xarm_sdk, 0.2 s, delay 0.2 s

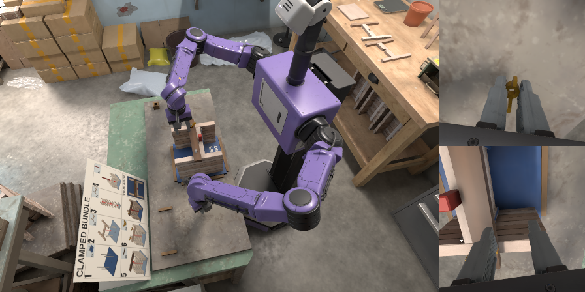R 486 -108 213, -1 0 -100, 100 -9 -1, 40. L 514 206 71, 0 0 -100, -98 -20 0, 17. Base. Camera 567 557 1042, -19 -52 -83, -93 38 -2
right.set_servo_cartesian([486.4, -107.6, 213.2, -179.3, 0.0, 85.1])
right.set_gripper_position(366)
left.set_servo_cartesian([513.6, 206.3, 70.7, -179.9, -0.1, -78.4])
left.set_gripper_position(154)
base.move(0.0, 0.0, 0.0)

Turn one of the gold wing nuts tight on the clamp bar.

right.set_servo_cartesian([473.2, -144.1, 213.4, -179.8, 0.0, 104.8])
right.set_gripper_position(362)
left.set_servo_cartesian([514.0, 206.0, 70.6, -179.8, -0.1, -78.4])
left.set_gripper_position(0)
base.move(0.2, 0.0, 0.0)
